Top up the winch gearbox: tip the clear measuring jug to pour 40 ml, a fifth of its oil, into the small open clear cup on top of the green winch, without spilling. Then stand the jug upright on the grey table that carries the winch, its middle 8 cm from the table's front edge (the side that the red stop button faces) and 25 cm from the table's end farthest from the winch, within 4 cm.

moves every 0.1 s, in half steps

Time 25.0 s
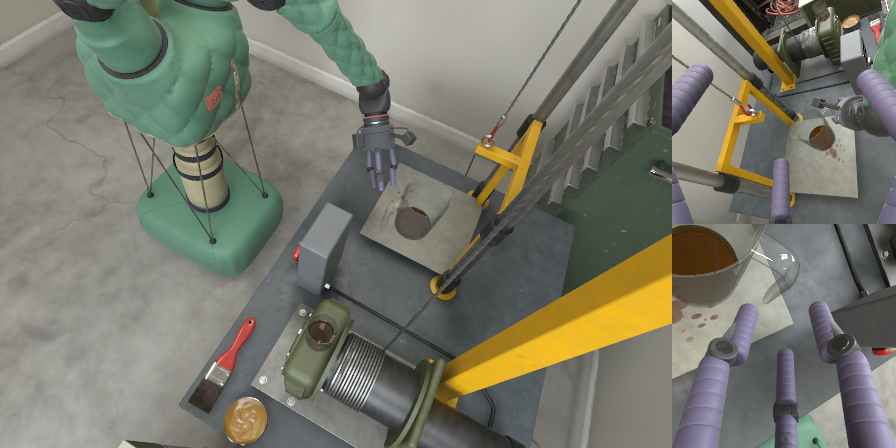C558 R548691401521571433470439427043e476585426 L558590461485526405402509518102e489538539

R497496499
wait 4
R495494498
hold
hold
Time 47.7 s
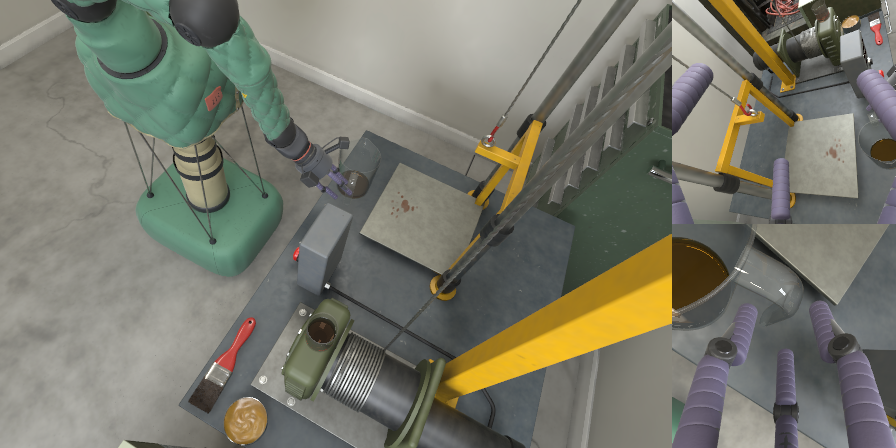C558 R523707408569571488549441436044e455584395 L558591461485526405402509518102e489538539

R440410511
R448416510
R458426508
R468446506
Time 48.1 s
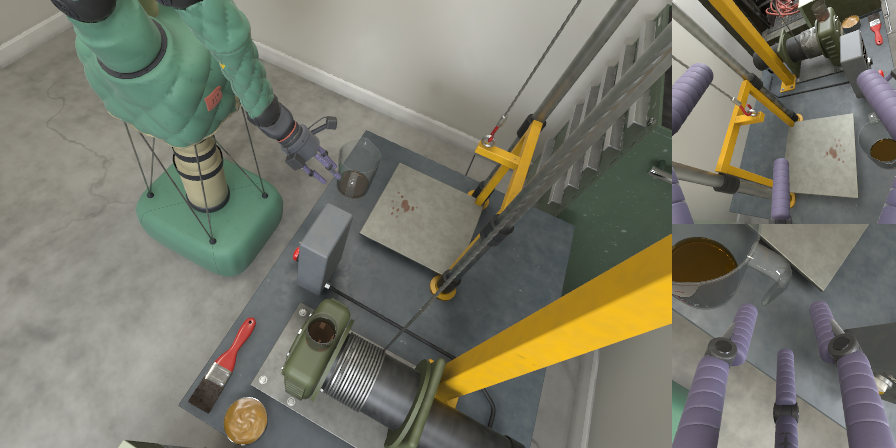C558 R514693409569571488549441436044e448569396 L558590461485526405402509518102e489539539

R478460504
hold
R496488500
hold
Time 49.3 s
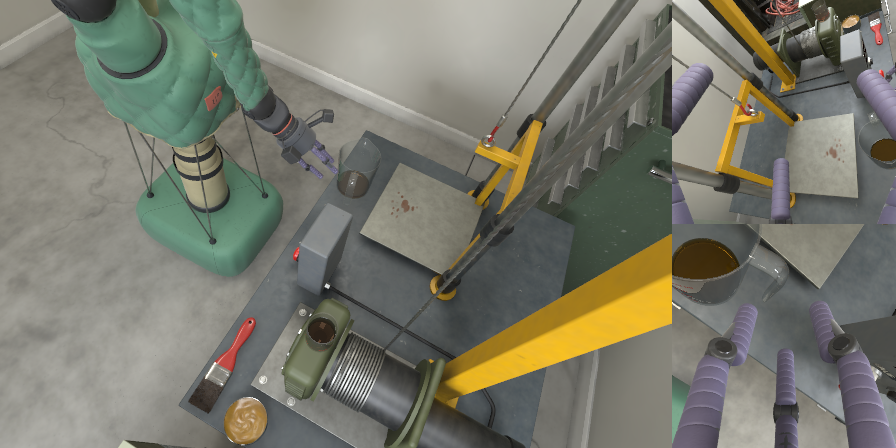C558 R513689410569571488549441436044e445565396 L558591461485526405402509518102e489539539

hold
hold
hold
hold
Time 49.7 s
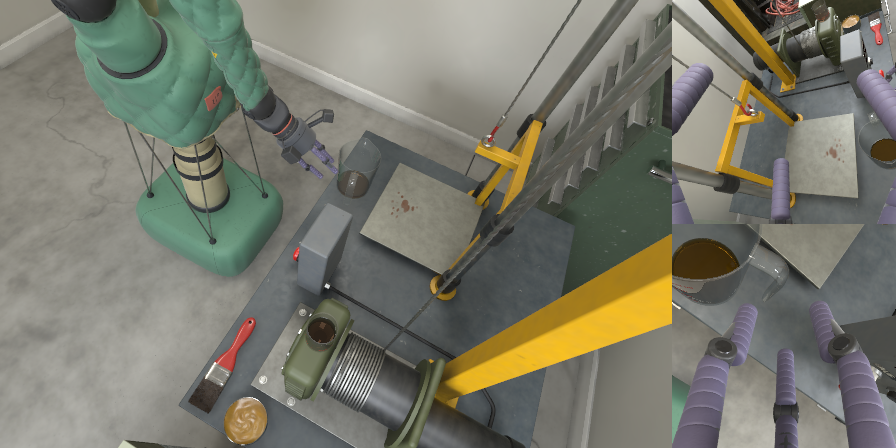C558 R513689410569571488549441436044e445565396 L558591461485526405402509518102e489539539

done
